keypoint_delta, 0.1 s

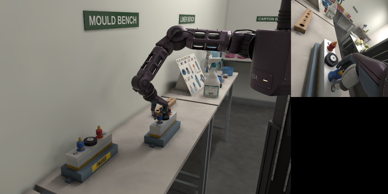R 67 437 1024, 2 100 -3, 90 -1 43, 32, tips 13 17 104, 20 62 105, 5 62 105, -9 34 55, -18 33 50. Base. Camera 559, 0 32 95, 100 0 0

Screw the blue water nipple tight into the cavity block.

R500500501499499498497500502t500500500i500500500m500500500r500500500l500500499 B500500500
